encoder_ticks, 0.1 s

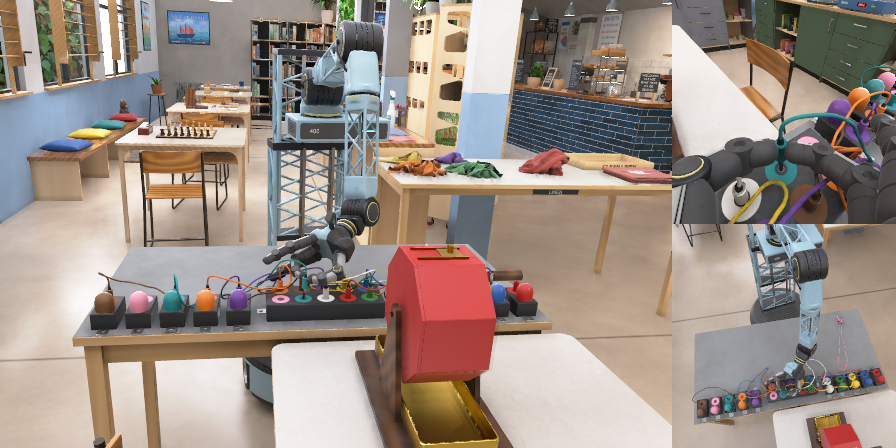R joints 4 68 -2 98 51 -56 77, 852 -255 98, 58 -70 -40, -76 -65 4, 6, tips 0 -18 159, 30 100 174, 0 11 160, -30 100 174. Torso joints 641. Base. Camera 1984 -550 614, -91 29 -31, 30 95 4
2094,2823,2028,3161,2628,1416,2922,6,0,-18,159,30,100,174,0,11,160,-30,100,174,641,0,0,2048

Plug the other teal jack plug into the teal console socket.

2095,2843,2026,3149,2625,1412,2926,0,0,6,141,30,96,176,0,-25,130,-30,96,176,640,0,0,2048
